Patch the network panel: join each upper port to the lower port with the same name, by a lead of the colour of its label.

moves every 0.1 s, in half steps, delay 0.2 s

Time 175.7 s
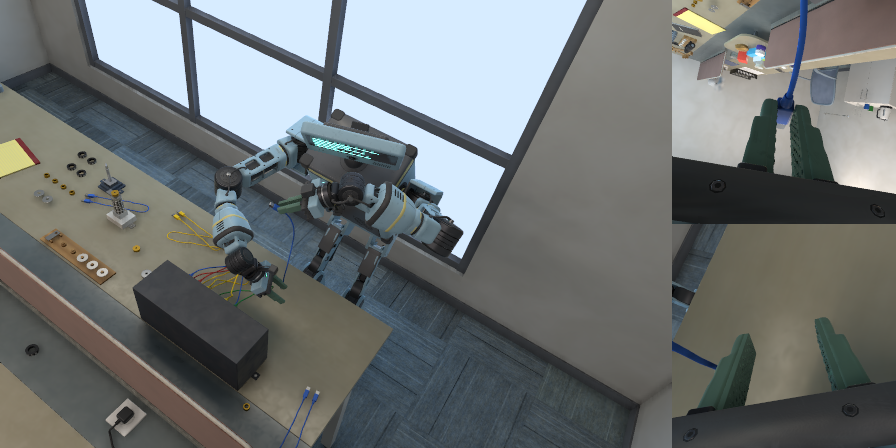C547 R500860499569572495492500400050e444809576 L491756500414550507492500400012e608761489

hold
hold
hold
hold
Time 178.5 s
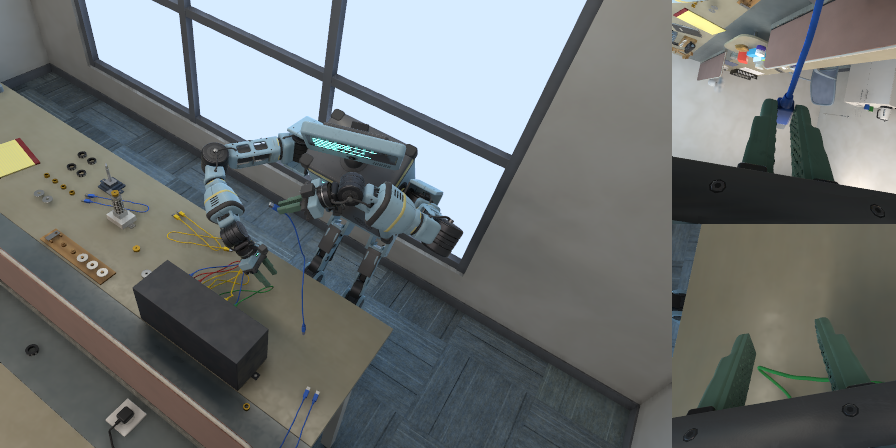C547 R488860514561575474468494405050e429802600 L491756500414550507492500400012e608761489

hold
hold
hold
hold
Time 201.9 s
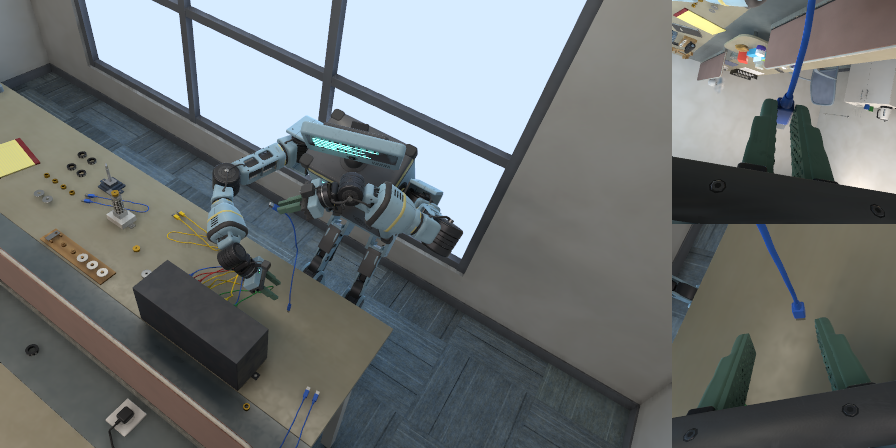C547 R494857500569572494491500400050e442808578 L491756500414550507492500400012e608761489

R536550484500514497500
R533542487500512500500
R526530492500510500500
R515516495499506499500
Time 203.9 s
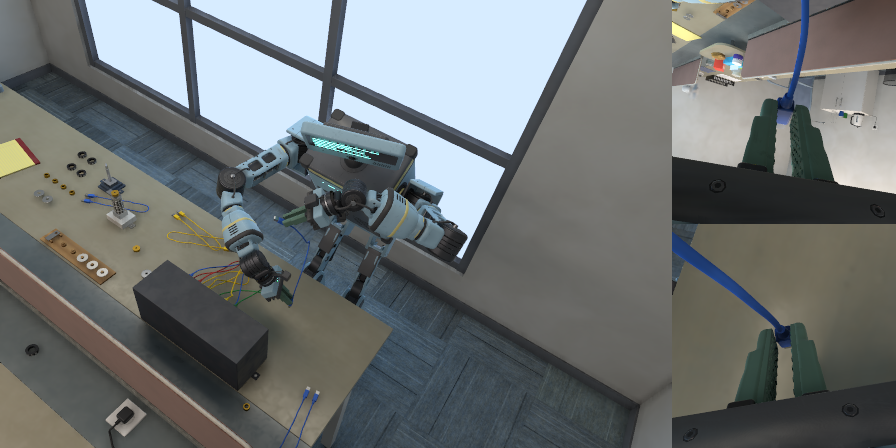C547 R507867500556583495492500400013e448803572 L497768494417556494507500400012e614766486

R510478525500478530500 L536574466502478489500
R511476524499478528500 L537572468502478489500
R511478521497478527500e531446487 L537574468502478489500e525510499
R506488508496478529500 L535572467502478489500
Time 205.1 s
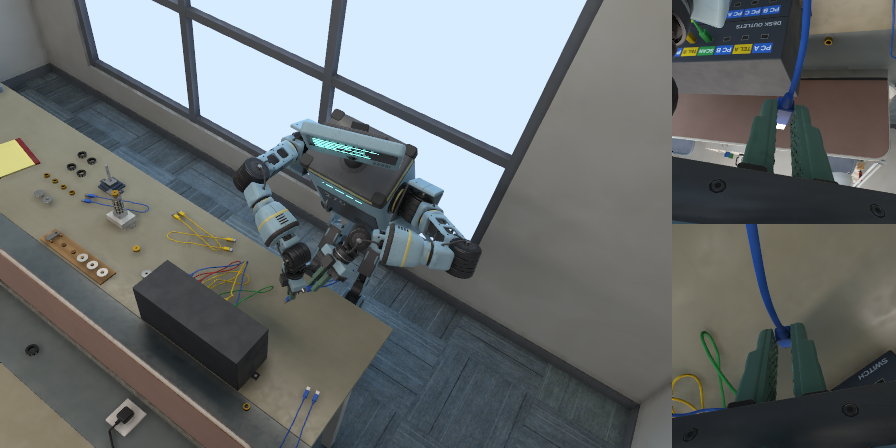C547 R505866500493600497541500409013e468784560 L521817472445575464555500416012e628779482

R479522470486478525500 L537572471507478493500e508528494
R480522468484478523500 L537572471508478491500e507522495
R480520468484478523500e514512491 L537572471508478491500
R480520468483478522500e505522491 L535566473507478493500
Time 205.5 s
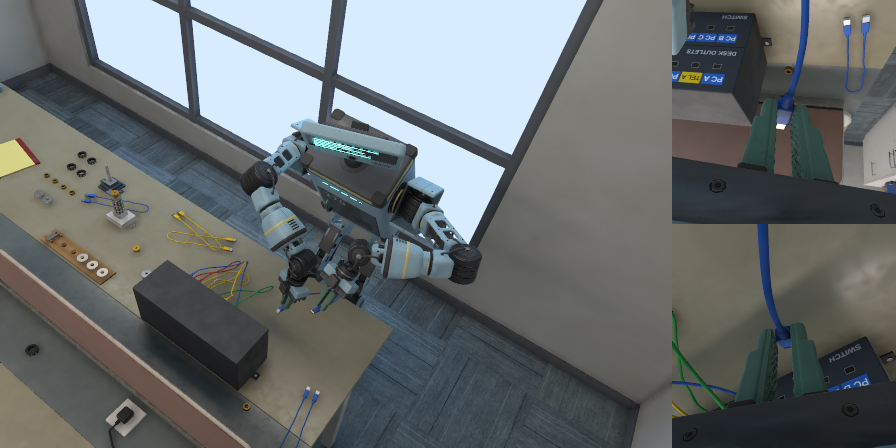C547 R500872493476596484556500417013e474784557 L529833466457581460568500427012e630784481

R480522468481478521500e498528493 L531560474507480493500
R481520467478478521500e494528495 L526550480508482494500
R481520467478478521500e491534498 L521540486507484495500e500512497
R480516466480480519500e487536499 L512520492e497508497
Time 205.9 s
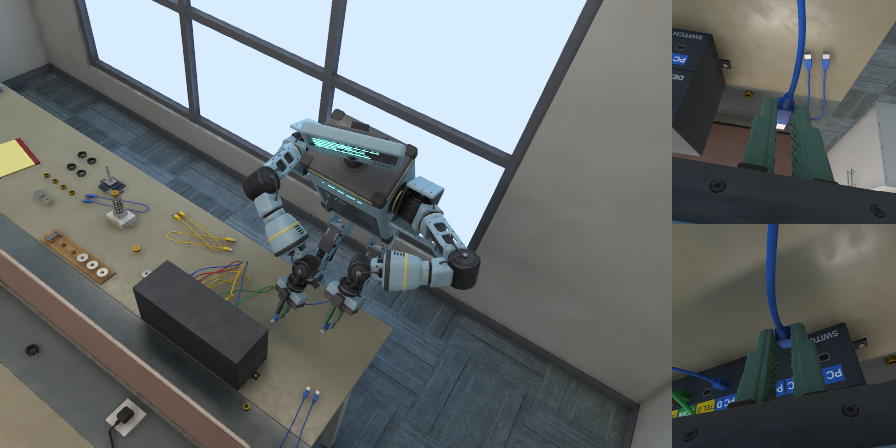C547 R496876486464587466569500427013e474790556 L537847460468585459579500438012e630789480

R481516467480480517500e485538502
R484514470481482515500e483540504
R486514474484484512500e482542505
R488512478489490506500e483536507
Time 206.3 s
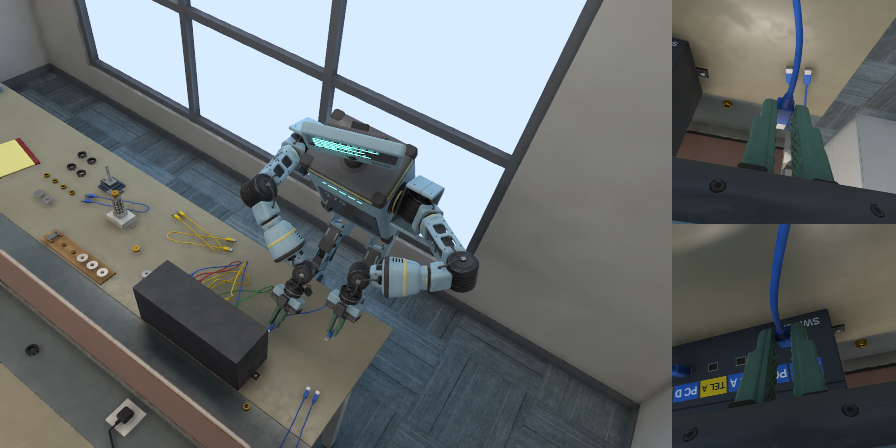C547 R491880478459575448579500439013e471798556 L539851458471586459582500443012e630790480

R488508484e492524503
R494504492500500500500e497514500
Re500502500
R500500500
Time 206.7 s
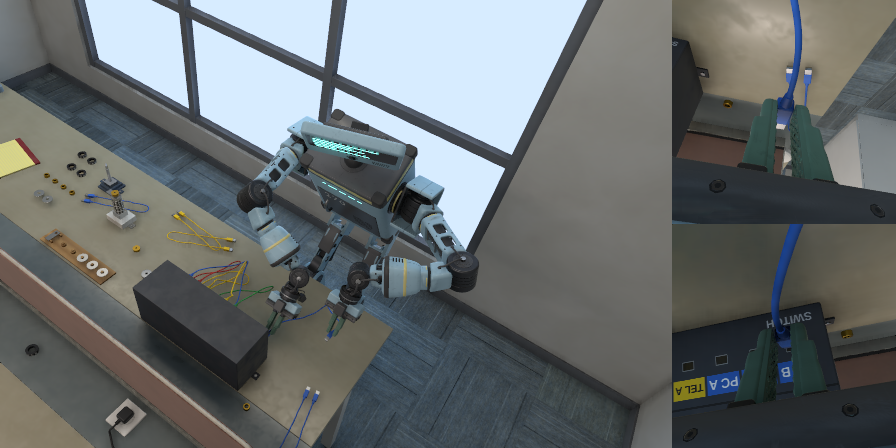C547 R489882474459569441582500443013e469804557 L539851458471586459582500443012e630790480

hold
hold
hold
R494502489
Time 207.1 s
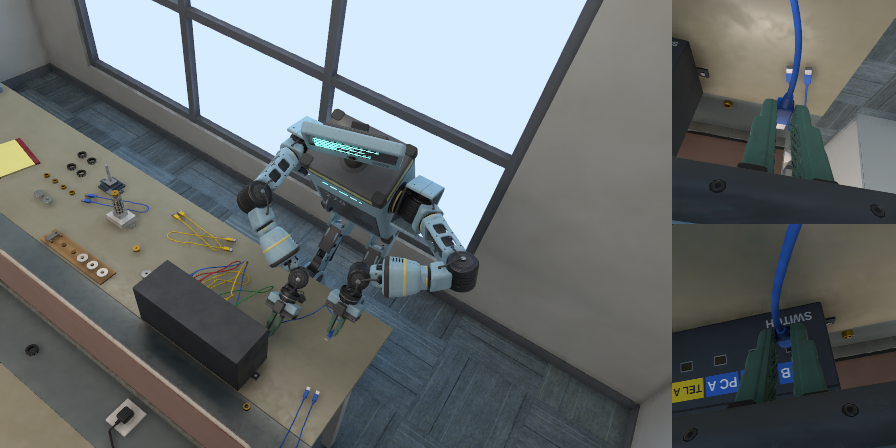C547 R489882474459570441582500443013e469804557 L539851458471586459582500443012e630790480

R486504479501502499500
R486502479
R489500482
R489500485
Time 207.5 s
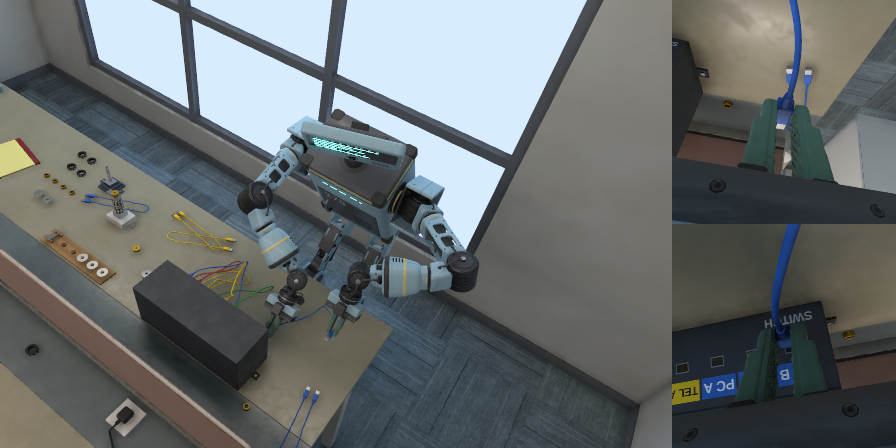C547 R487883471459570442582500442013e469806557 L539851458471586459582500443012e630790480

R486502482
R482504478499500501500
R479504473497500503500
R474508466492500506500
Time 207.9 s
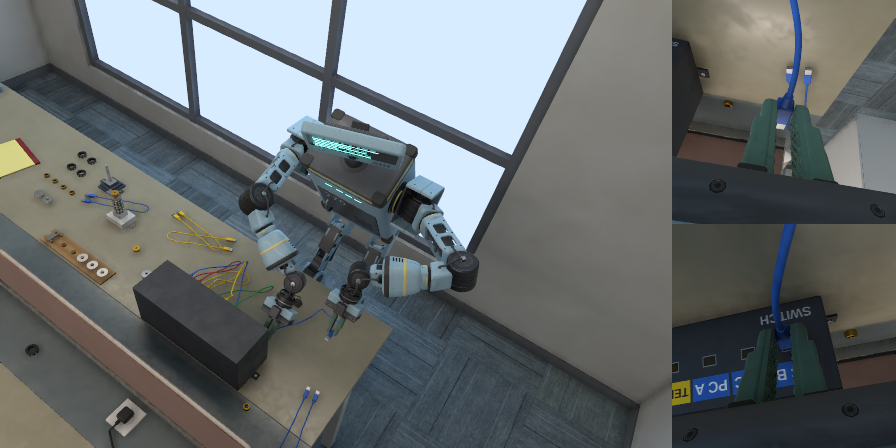C547 R486883469459571442582500442013e470807556 L539851459471586459582500443012e630790480

R471510463489500506500
R477510471497498503500e501520501
R476508473504498498500e497520503
R477508474503498497500e497518500
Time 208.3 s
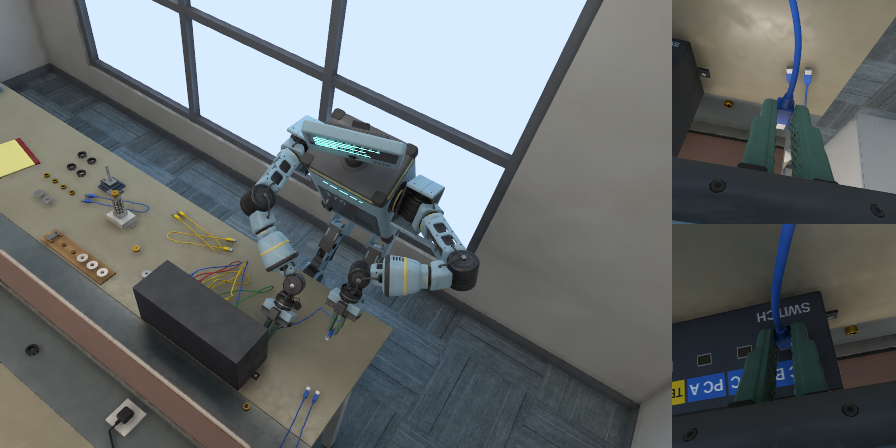C547 R485883467458569441581500442013e471809556 L539850459471586458582500443012e630790480

R482508478
hold
hold
hold
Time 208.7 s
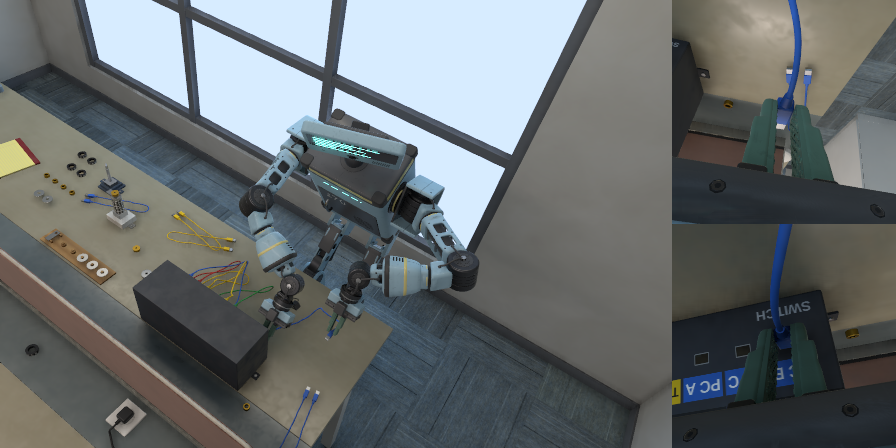C547 R484883467460572443582500443013e470810557 L539850459471586459582500443012e630790480

R480508477
R482508475
hold
hold
R491504489499500501500
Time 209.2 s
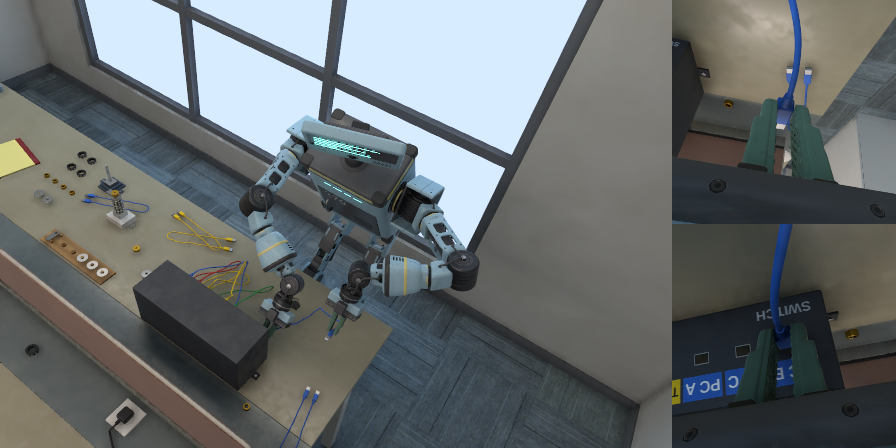C547 R484883467460572443582500443013e470810557 L539850459471586458582500443012e630790480

R500502500500500500500
R501502501
R500502500500500500515
hold
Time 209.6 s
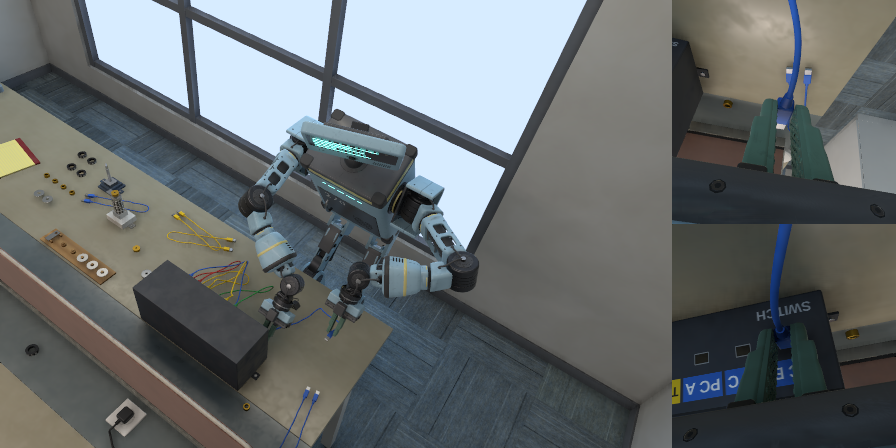C547 R484883467460572443582500443013e469809557 L539851458471587459582500443012e630790480

hold
hold
R501496501
R509482514
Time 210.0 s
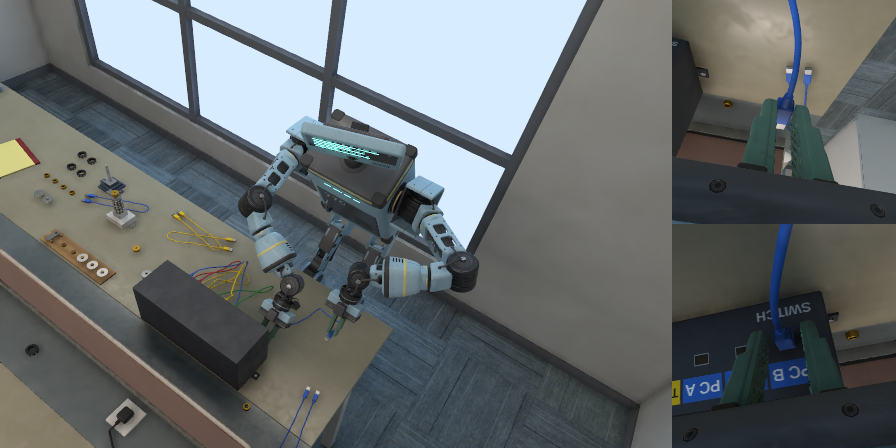C547 R484883467460572443582500443028e469810557 L539851458471586459582500443012e631790480

R517466526
R518452543e474454514
R514444556e468442520 L496500502
R498446568501498499500e454440534 L479502514
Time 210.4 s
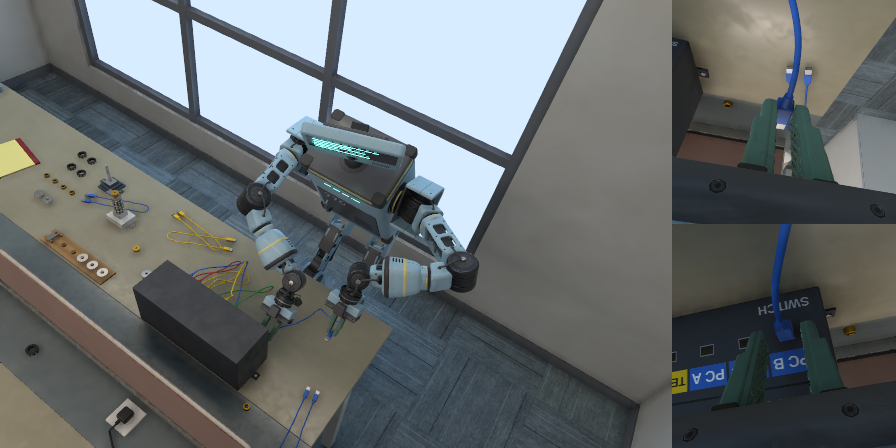C547 R487878471460572443582500443028e466804559 L539851458471586459582500443012e631790480

R480450576501496499500 L458504529
R461458578501494499500 L438504541
R452464578501494499500 L426504549e415488493
R445470579504494498500e432464576 L418506555
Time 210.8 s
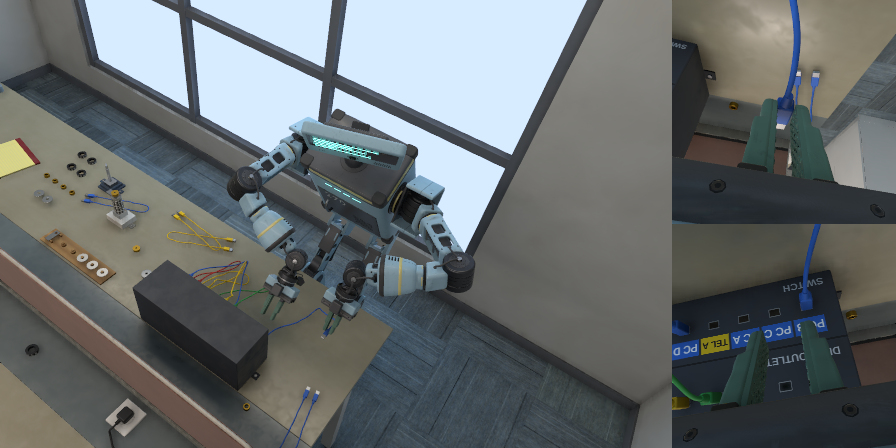C547 R485866486462572442583500445028e454792568 L533851462471587459582500443012e621789478

R442474577504492498500e439464580 L414504557
R440474572503492497500e442466588 L411502557
R439478574504492498500 L411508560
R440476575503492500500 L411508560
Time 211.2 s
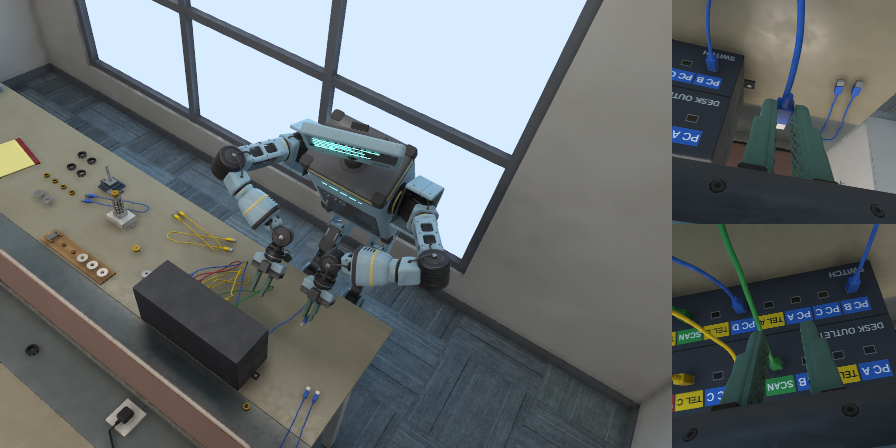C547 R473859503466574441586500450028e439785586 L514852474471586459582500443012e599787479

R440474575501494499500e456486606 L411506557
R440476572503494497500 L408510551
R441476571504492498500e464512621 L406510539
R444480568503492500500e472528618 L412520514
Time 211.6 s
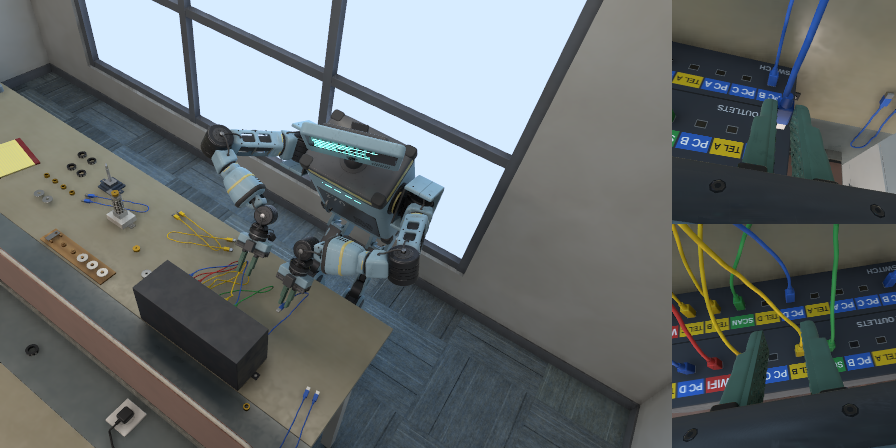C547 R459854519470575441589500455028e429782610 L494854487471587459582500443012e577789485

R449480562501494499500e483532608 L419520489
R460482550501494499500e491528594 L440518470
R469488537503494500500 L464516465
R483494519 L486510474
